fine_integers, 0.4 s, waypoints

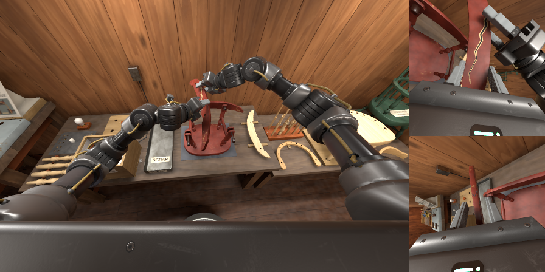R 723 12 420, 53 60 -60, 17 -77 -62, 40. L 599 6 411, 75 -52 -42, -1 -63 78, 51. Base. Camera 124 0 827, 59 0 -81, 0 -100 0
72340,1188,42034,-23235,464,-7533,3967,59950,614,41109,20894,4384,9389,5086,0,0,0

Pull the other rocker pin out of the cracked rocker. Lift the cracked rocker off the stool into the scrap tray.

69618,-4247,43501,-23590,380,-7640,8494,60333,3523,40018,21637,4009,9577,4132,-3,0,-3
